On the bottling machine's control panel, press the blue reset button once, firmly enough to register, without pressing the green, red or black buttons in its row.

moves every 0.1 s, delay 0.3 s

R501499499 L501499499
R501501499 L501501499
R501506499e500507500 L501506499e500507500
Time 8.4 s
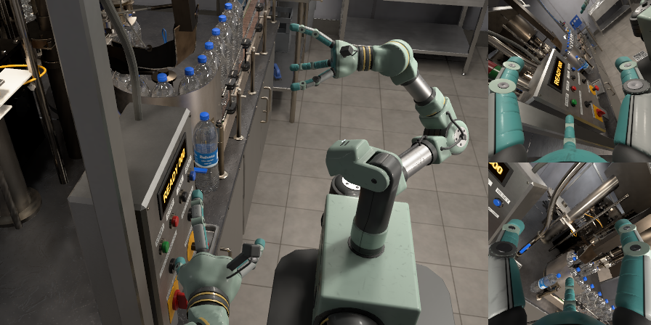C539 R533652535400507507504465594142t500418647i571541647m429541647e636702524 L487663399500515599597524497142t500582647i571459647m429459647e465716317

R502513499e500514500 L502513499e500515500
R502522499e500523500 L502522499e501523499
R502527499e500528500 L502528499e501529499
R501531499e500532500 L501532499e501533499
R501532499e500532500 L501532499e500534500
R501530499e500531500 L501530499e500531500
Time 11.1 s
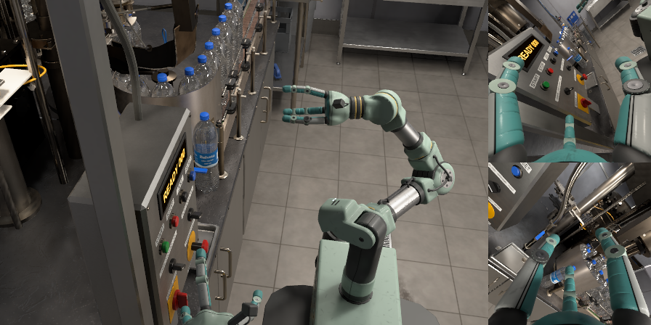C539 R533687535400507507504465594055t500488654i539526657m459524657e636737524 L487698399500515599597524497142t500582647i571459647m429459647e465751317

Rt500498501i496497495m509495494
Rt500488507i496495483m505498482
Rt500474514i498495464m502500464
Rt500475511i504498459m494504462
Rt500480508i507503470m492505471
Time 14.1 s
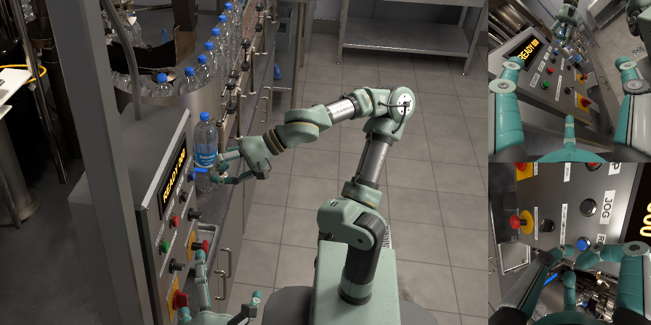C539 R484701483416553486448430549010t500500646i517509608m483509608e596676525 L487698398500515599597524497142t500582647i571459647m429459647e465751317

hold
hold
hold
R502498500
hold
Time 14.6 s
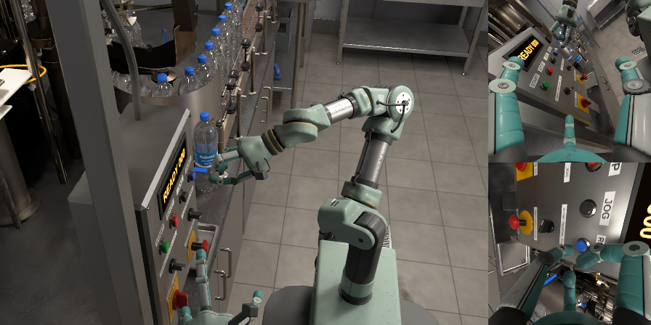C539 R484701482416553486448430549010t500500646i517509608m483509608e595676525 L487698398500515599597524497142t500582647i571459647m429459647e465751317

R502497500
R502498500
hold
hold
R493499502e489499504
R484499504e479499508
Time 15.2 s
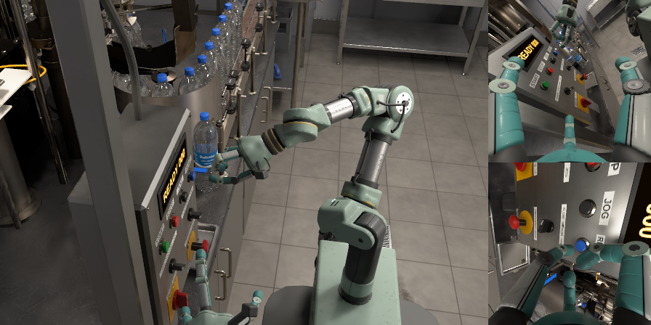C539 R484701482416553486448430549010t500500646i517509608m483509608e595676525 L487698399500515599597524497142t500582647i571459647m429459647e465751317

R478499505
R478499506
R482499504
R486499503
R490499501
R493499501
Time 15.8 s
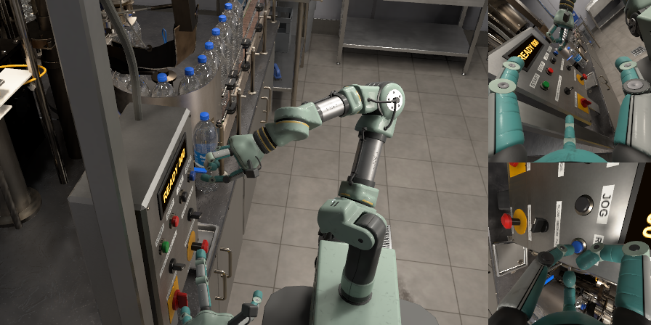C539 R479701484416553486448430549010t500500646i517509608m483509608e589675527 L487698399500515599597524497142t500582647i571459647m429459647e465751317

hold
hold
hold
R505499499
R514499498
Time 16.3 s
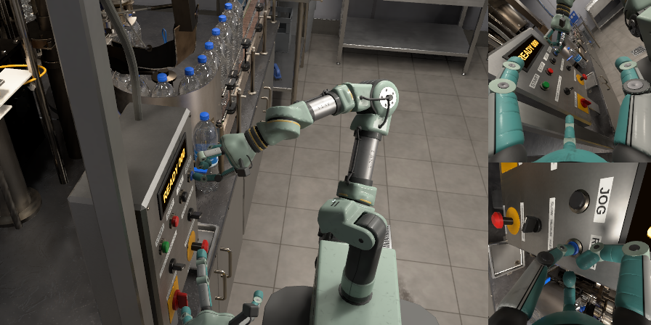C539 R474701485416553486448430549010t500500646i517509608m483509608e585674527 L487698399500515599597524497142t500582647i571459647m429459647e465751317

R528499496t500501500
R541498497499500501500
R550496507496503504500
R554493520491506507500
R554491530487509509500
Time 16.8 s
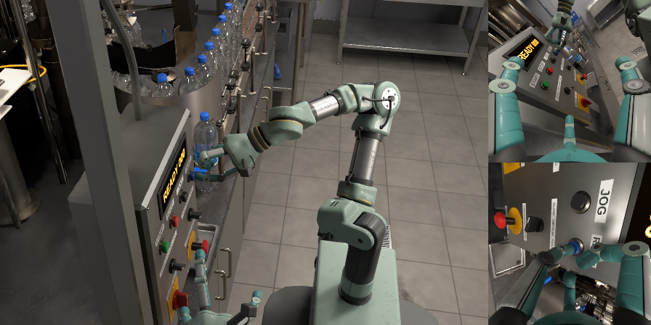C539 R477701484416553486448430549010t500500646i517509608m483509608e588675527 L486698399500515599597523497142t500582647i571459647m429459647e465751317

R551491534485510510500
R544493531486509509500
R535494524489508507500
R523496514493505504500
R513497507496503502500
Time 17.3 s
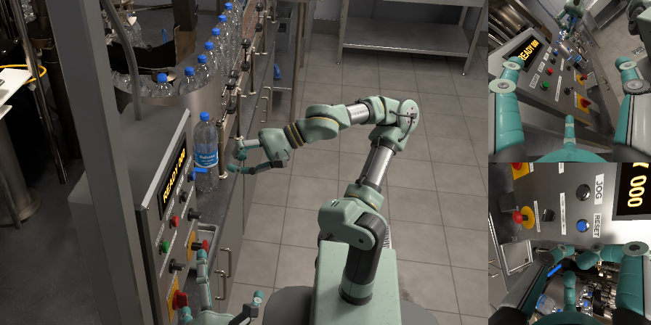C539 R497698491411543487458432561010t500500647i517509608m483509608e606694535 L487698399500515599597524496142t500582647i571459647m429459647e465751317

hold
hold
hold
hold
hold
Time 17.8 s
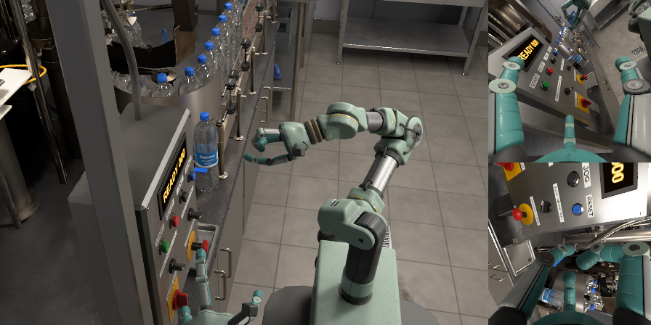C539 R506697498407535488467436570010t500500647i517509608m483509608e612708539 L487698399500515599597524497142t500582647i571459647m429459647e465751317

R501499499
hold
hold
hold
hold
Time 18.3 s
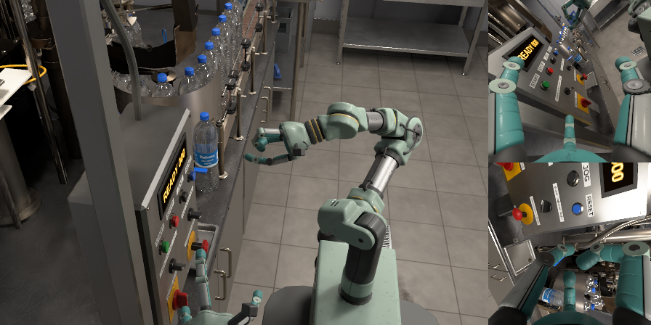C539 R506697498407535489467437570010t500500647i517509608m483509608e612708539 L487698399500515599597524497142t500582647i571459647m429459647e465751317

hold
hold
hold
hold
hold
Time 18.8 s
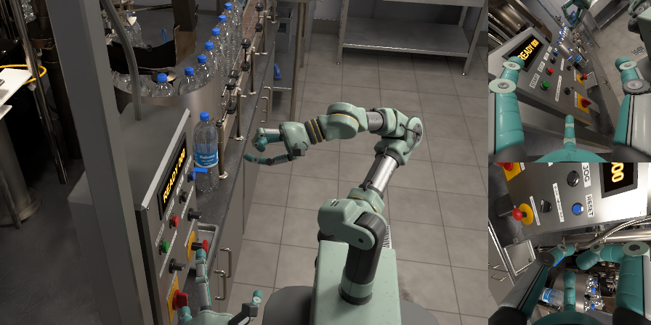C539 R506697498407535489467437570010t500500647i517509608m483509608e612708539 L487698399500515599597524497142t500582647i571459647m429459647e465751317

done
